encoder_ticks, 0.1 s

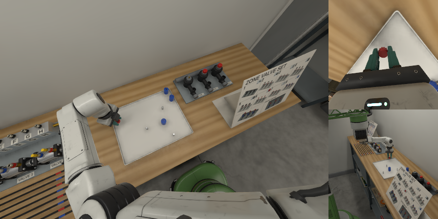R joints -77 62 91 68 -64 -78 139, 761 318 54, 0 0 -100, 74 -67 0, 27. Torso joints 594. Base. Head -28 68. Camera 492 168 629, 33 -18 -93, -47 -88 0
1170,2753,3086,2816,1318,1155,3628,27,594,0,0,2048,1729,2822

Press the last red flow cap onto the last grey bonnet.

1161,2776,3076,2889,1309,1108,3578,1,594,0,0,2048,1729,2821
